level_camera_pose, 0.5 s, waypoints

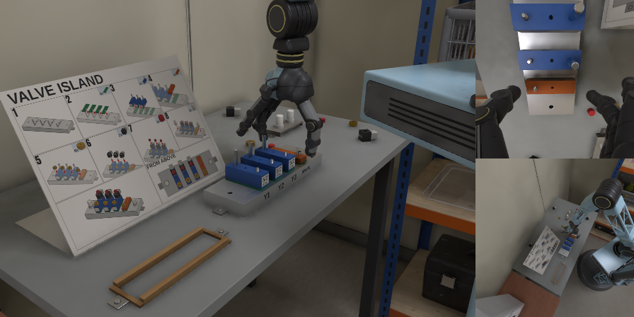R 109 384 1019, -1 100 2, -76 -3 65, 110, tips 0 -69 177, 30 111 168, 0 64 178, -30 111 168. Base. Camera 460, 0 39 92, 100 1 0
R527596505499600502424497565110t500500500i500500500m500500500r500500500 B500500500

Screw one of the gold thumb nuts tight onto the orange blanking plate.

R523595513499600501426498567090t500507499i500513489m500484500r500513489
